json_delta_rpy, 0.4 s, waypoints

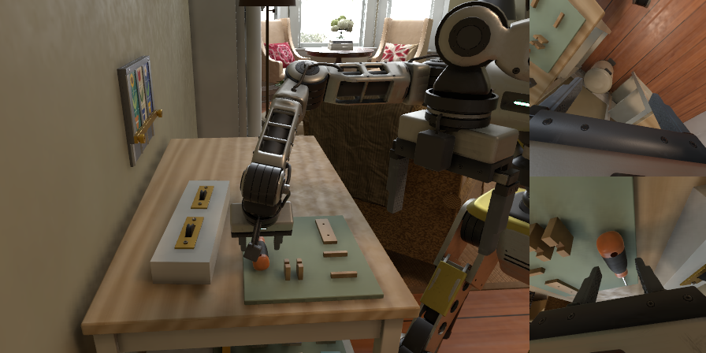R 473 -299 43, -28 -43 -86, 84 -54 0, 56. L 463 51 249, 0 0 -100, 0 100 0, 110. Base. Camera 878 272 483, -54 -75 -39, -81 59 0

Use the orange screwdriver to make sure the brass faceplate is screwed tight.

{"right": {"position": {"x": 0.4, "y": 0.0, "z": -14.8}, "rotation": {"roll": 0.0, "pitch": -0.3, "yaw": 0.3}}}
